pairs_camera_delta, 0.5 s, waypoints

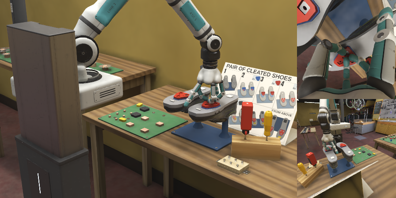R 251 11 1730, 2 94 35, 71 23 -66, 13, tips 0 -14 132, 103 -34 137, 8 12 132, -9 12 132, -105 -34 136. Base. Camera 809, -2 -94 -35

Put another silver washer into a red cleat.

position x=+0 y=+0 z=+0 grip=+8 thumb thumb_x=+0 thumb_y=-4 thumb_z=+0 index index_x=+8 index_y=-3 index_z=-7 middle middle_x=+3 middle_y=+3 middle_z=+0 ring ring_x=-3 ring_y=+3 ring_z=+0 little little_x=-7 little_y=-3 little_z=-7
